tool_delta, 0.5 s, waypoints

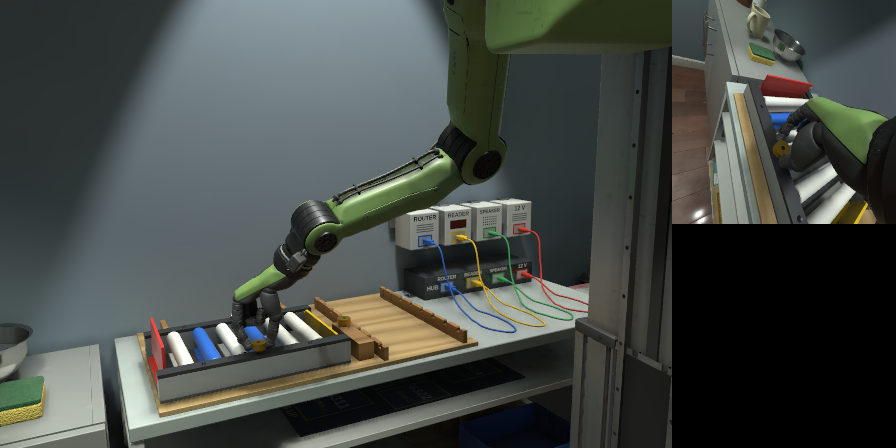R -138 357 889, 0 100 0, -95 0 32, 6, tips 5 32 124, 24 63 125, 7 45 69, -10 42 61. Base. Camera 437, 0 18 98, 100 3 0

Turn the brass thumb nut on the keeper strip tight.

R500500500500500500494t511497500i491503500m500500499r500500500 B500500500
